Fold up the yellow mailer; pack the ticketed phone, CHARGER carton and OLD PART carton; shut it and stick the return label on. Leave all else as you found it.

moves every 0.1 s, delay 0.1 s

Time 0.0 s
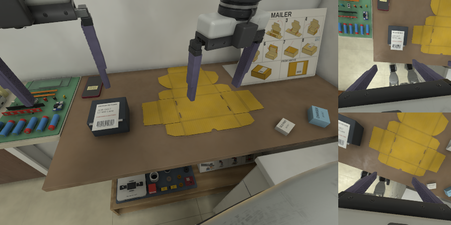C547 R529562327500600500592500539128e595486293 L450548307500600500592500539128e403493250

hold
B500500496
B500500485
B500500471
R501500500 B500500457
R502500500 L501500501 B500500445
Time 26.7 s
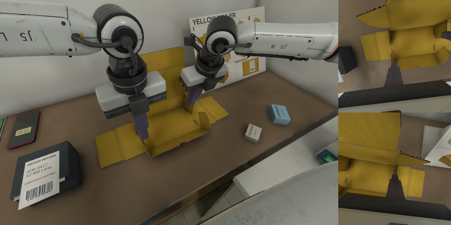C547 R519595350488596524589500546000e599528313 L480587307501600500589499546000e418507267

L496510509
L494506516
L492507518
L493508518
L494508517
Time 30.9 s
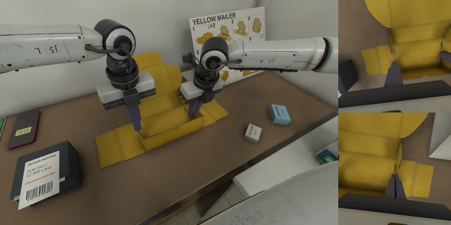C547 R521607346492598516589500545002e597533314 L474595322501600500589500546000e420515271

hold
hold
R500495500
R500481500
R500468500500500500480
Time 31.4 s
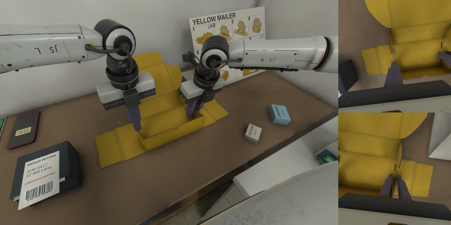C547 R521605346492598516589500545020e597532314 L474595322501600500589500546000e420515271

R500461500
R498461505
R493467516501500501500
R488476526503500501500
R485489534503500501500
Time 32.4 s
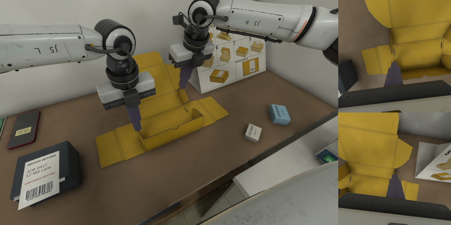C547 R511589368489597522589500546000e586527319 L474595322501600500589500546000e420515271

R506506487
R511503478
R512507475
R512511476
R511514478
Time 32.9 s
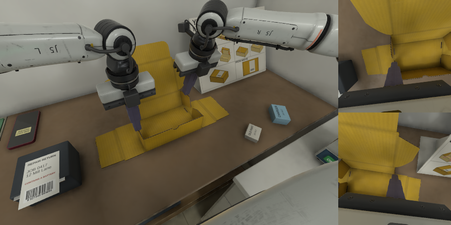C547 R515590359488596524589500546000e592528316 L474595322501600500589500546000e420515271

R509515482
R507514485
R505512489
R504510493
hold
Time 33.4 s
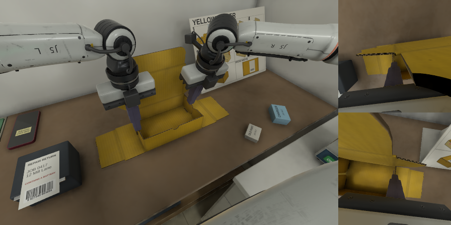C547 R519594352487596525589500546000e599530313 L474595322501600500589499546000e420515271

hold
L499504501
L499501501
L498501502
L498501504
L498503503
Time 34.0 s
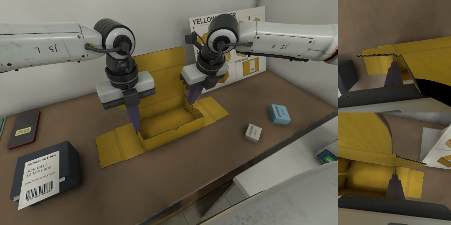C547 R519594351487596525589500546000e599530312 L473595322500600500589500546000e420515271

L500505502
L500506501
L501507500
L501506499
hold
hold
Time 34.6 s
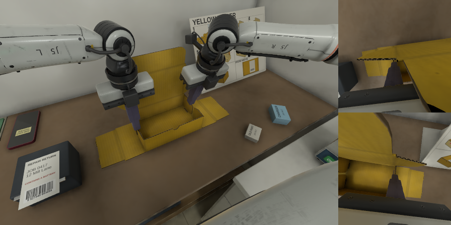C547 R519594351487596525589500546000e599530312 L473596323500600501589500546000e420516271

R502501498
R502495498497500498536
R502492497495500497500
R503494493492500496500
R503498495494500497500
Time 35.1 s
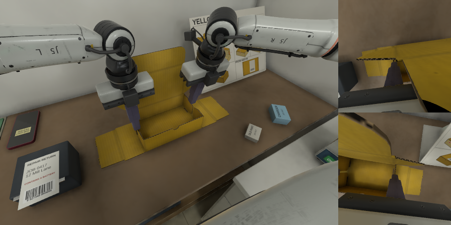C547 R520592349491598517589500546019e597528313 L473596323500600501589500546000e420515271

hold
R500500500
R500503500
R500515499e500501500
R501528497
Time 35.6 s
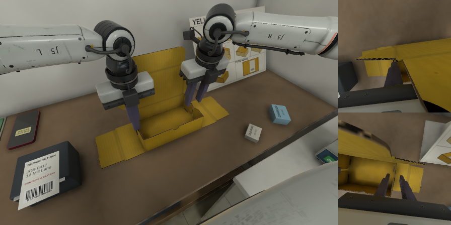C547 R520594349492598515589500546036e597528314 L473596323500600501589500546000e420515271

R501532497
R500532497
R500525498
R500516499
R500507500
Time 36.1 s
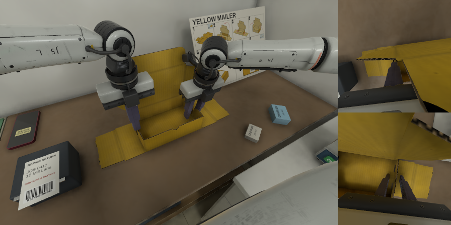C547 R520607347492598516589500546036e597533314 L473596323500600500589500546000e420516271

R501506500499500500464
hold
hold
hold
hold
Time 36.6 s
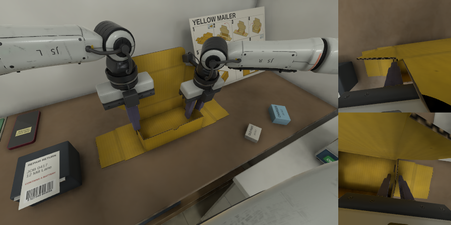C547 R520607347492598516589500546008e597533314 L473596323500600501589500546000e420516272

hold
hold
hold
L491490493499501501500
L479476486
L468478483499500501500
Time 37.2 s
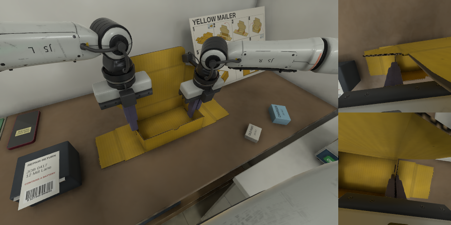C547 R520607347491598515589501546002e597533314 L468591320499600500589501545000e415512269

R501506501500500499500 L461492481
L457503479498500501500
L457509479e467499477
L461517481499499502500
L466525483499499502500
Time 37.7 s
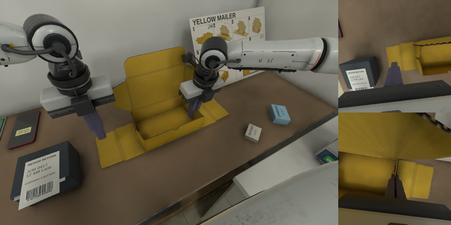C547 R520607347492598516589500546002e597533314 L448591310498600499589502545000e400511259

L475536488498500502500
L485541493
L494531497
L499516500
L503506502
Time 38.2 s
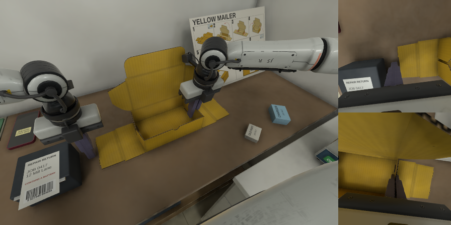C547 R520607347492598516589500546002e597533314 L439608305496600497589505545000e392518255

L505502503
L506500504
L506499504500500499500
L504496503503500495500
L503493503506500490500
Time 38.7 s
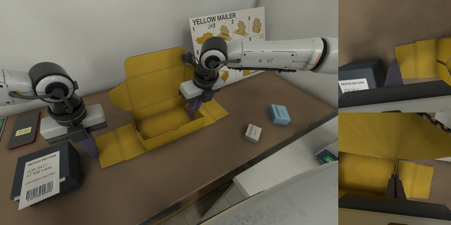C547 R520607347492598516589500546002e597533314 L441608306498600499589502546000e392519255

L504491503507500486500
L505489504508500483500e475505471
L507488504509500482500
L509488505509500483500
L511490506509500483500
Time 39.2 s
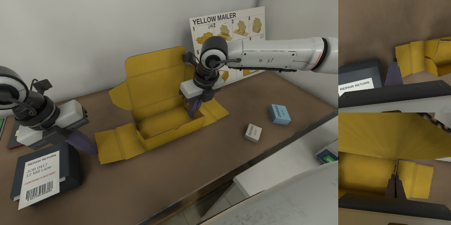C547 R521607348492598516589500545002e597533314 L442603307523597512586474544000e382521243

L513493507508500483500
L515499508507500485500
L517504508506500488500
L517503509503500493500
L518498510501500497540
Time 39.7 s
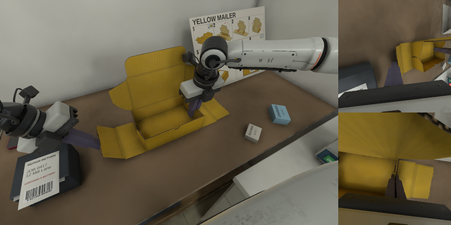C547 R521607348492598516589500546002e597533314 L450601310547585524576448539000e376531234

L520489511501500499540
L521482511500500500540
L523479512499500502540
L524479513499500503532e517481523
R501507499 L524483513499500503500
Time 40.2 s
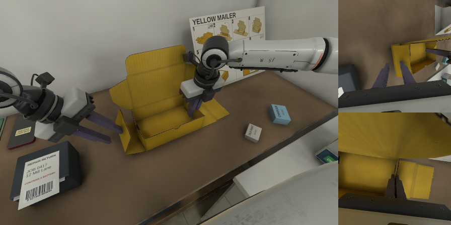C547 R520607348491598516589501546003e597533314 L461593316545586523577450539048e382525244

L524490513498500504500
L526495514497500506500
L526498514496500508500
L523503513496500509500
L519507510496500510500
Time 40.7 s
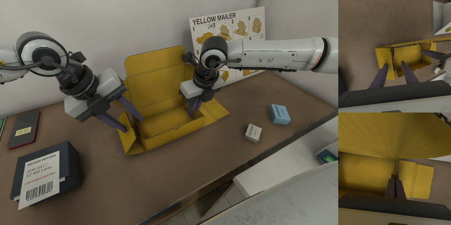C547 R520607348492598516589500546002e597533314 L473590322535592518582461542049e394519257

L514509507499499512500
L510511504502499515500
L505514502500500515500e533487514
L503520501496499513500
L501524501495499510500
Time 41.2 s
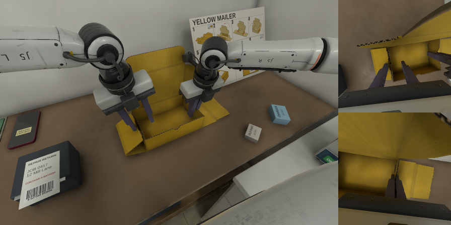C547 R520607348492598516589500546002e597533314 L478596325508599514589487544049e416512269

L500519501496499508500
L500518501497499507500
L500517501497499505500
L499515500498500503500
L499512500500500501482
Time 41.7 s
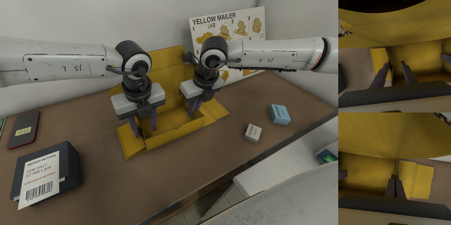C547 R520607348492598516589500546002e597533314 L479605325496600508589500546048e426516274

L499507500500500500500
L498502500500500500470
L498499500
L495499498500500499489
L493499497
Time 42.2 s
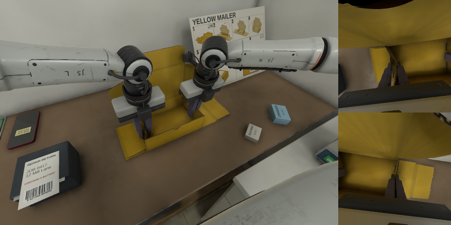C547 R520607347491598516589500546002e597533314 L478606324496600508589500546006e424517273

L491500497
L491500498
L492500499
L492500499
L492500499
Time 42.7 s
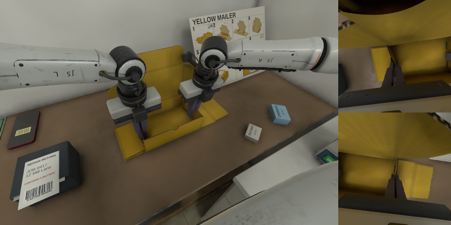C547 R520607347491598516589501546002e597533314 L476605323497600507589499545006e422516272

hold
hold
hold
hold
L496500501501500501511
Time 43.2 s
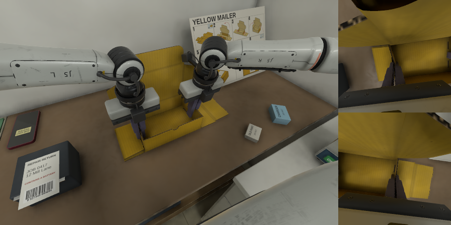C547 R520607347491598516589500545002e597533314 L475606322497600507589499545006e421516272

L495499501
hold
L496496501
L496478501
L497459502
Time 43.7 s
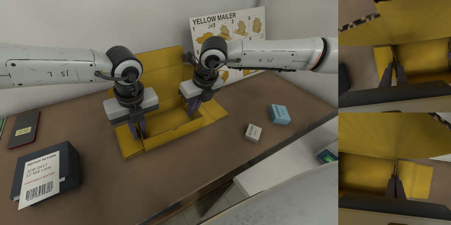C547 R520607347491598516589501545002e597533314 L474602322496600508589500545017e420514271

L497450501
L496454502e500477491
L497472502
hold
hold
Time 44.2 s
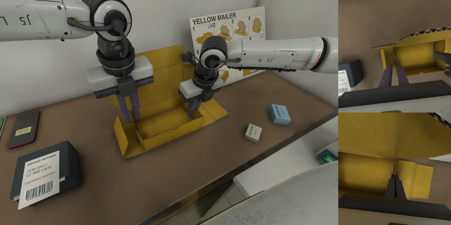C547 R520607348491598516589500545002e597533314 L472583322496600508589499545017e419505267

L501501501
hold
hold
hold
L501501502
hold
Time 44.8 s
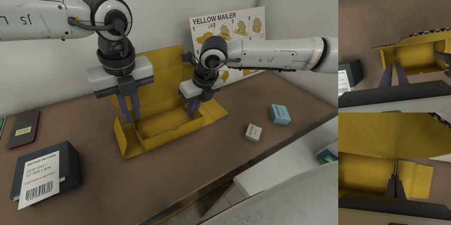C547 R520607347491598516589500546002e597533314 L472583323496600508589500545017e420505268

hold
hold
L496501498499500497540
L492501496499500494540
L490501497499500493540
L491501497499500493540
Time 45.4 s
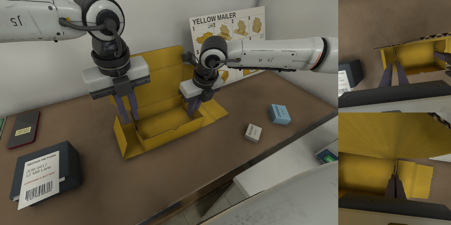C547 R520607347491598516589500546002e597533314 L471584322501600507589496545017e416506266

L491501496499500493540
L492501496499501493540
L495500498500501496540
L498504500500500499500
L501521502
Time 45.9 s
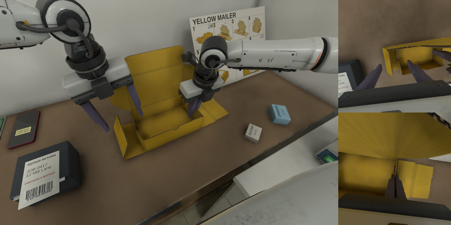C547 R520607348492598516589500546002e597533314 L466584320512599507588486545101e406509262

L502541502
L502550501
L503547501e503520508
L503531502e504512506
L503514502
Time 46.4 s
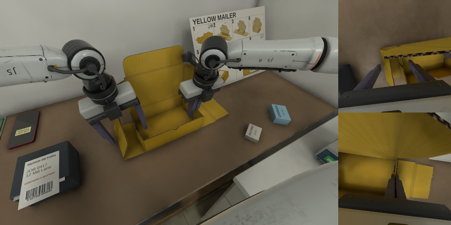C547 R520607347492598516589500546002e597533314 L467603320512599506588486545100e406518266

L503505502
L504503503
L506502504
L507500504
L505497503
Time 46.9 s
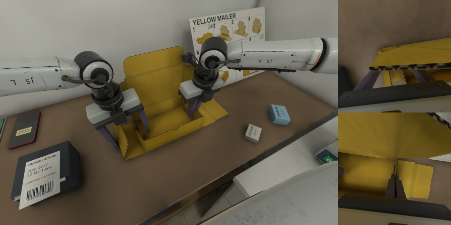C547 R520607348492598516589500546002e597533314 L469607321511599506588488545101e409520268

L504493502
L504487503
L505484503
L507481504501500496500
L509479505503500494500
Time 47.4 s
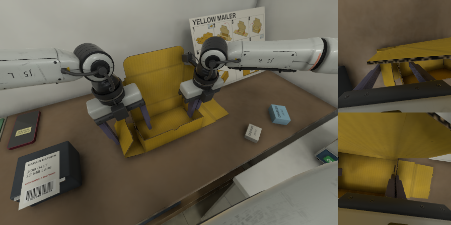C547 R520607348491598516589501546002e597533314 L470602322512599506588487545101e409518267

L511478506504500493500
L514478507504500492500
L516484509504500491500
L517490509504500491474
L518495510503500494500
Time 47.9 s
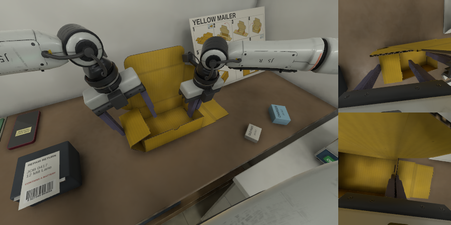C547 R520607348492598516589500546002e597533314 L477592325526596513585471544101e405518265

L516499509502500497460
L506502503501500498460
L494505497500500499460e493499495
L490504495500500499474
L490505495
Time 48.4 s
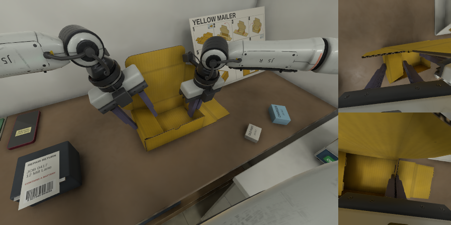C547 R521607348492598516589500546002e597533314 L479591327530594515584466543061e405518265

L492504497
hold
hold
hold
hold
hold
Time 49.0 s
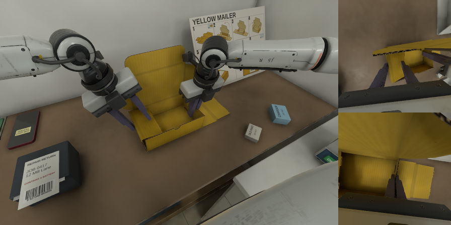C547 R521607348492598516589500546002e597533314 L477592325530594515584466543048e403518263

L505503501501500508500
L508505502502499516500
L508509502499499516500
L503514501496499513500
L502518500495499511500
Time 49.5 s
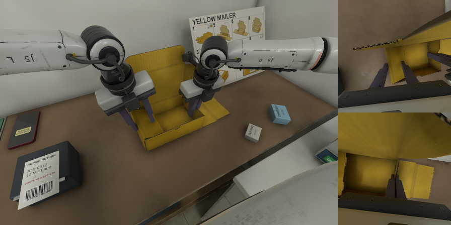C547 R521607348492598516589500546002e597533314 L479596326509599514589486544048e416513270

L501520500496499509500
L501520501496499507500
L501519501497499506500
L501516501
L501513501500500500482
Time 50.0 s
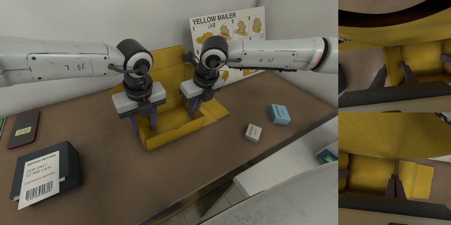C547 R520607348492598516589500546002e597533314 L479604325495600507589501546048e427517274

L501507501
L500502500500500499490
L498499500501500499471
L499498499501500499490
L497498498500500500490
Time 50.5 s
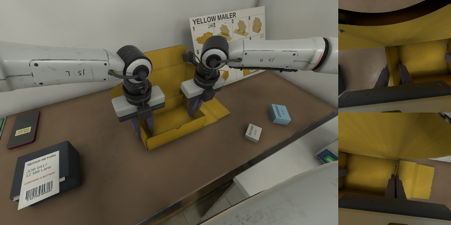C547 R521607348492598516589500546003e597533314 L478606325496600508589500546033e425517273

L494500498500500500475
L495501498
L494501498
L496502498
L498502499
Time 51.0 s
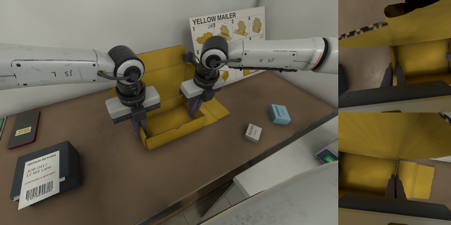C547 R521607348492598516589500546003e597533314 L475605323497600509589499546010e422516272

hold
L499502500499500501497
hold
hold
hold
L499502500
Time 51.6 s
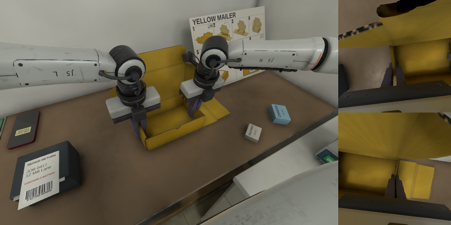C547 R521607348492598516589500546003e597533314 L475605323496600508589500545009e422516272

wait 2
L499506500
L498511500
L498515499
L498519499
L498521499
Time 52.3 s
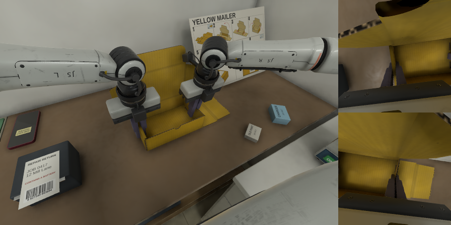C547 R521607348492598516589500546003e597533314 L475606324496600509589500545010e422517273

L498523499
hold
hold
L498515499
L499511499
L499507499
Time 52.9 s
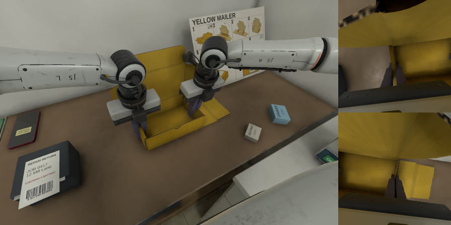C547 R521607348492598516589500546003e597533314 L475607324496600509589500545009e422518273

L499505499
hold
L500504499
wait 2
R501507499499500500517
R503504500
R503489500
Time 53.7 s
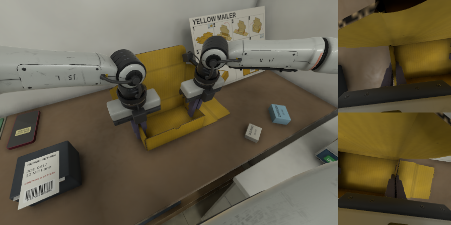C547 R521607348492598516589500546002e598533314 L475607324496600509589500545009e422517273

R502472500
R500459500 L498504500499499500500
R502460502499500500480e499484499
R515472508498501498500e504487496
R528485515497500497500
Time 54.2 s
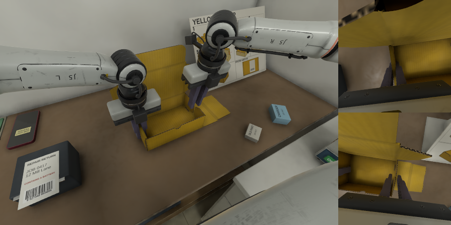C547 R523591348492599515589500546020e599527312 L475607323496600509589500546009e422517273

R537497519496500497500
R539504520497500496500
R539510520497500496500
R538515520497500496500
R537518519497501496500
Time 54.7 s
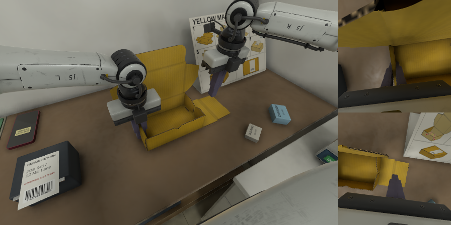C547 R541590357497600509589498546000e604528309 L475607323496600509589500546009e422517273

R534521518497501496500
R526529514497500496500
R516535509497500497500e495505504
R506528504498500498500e496504504 Le502500501
R500515501
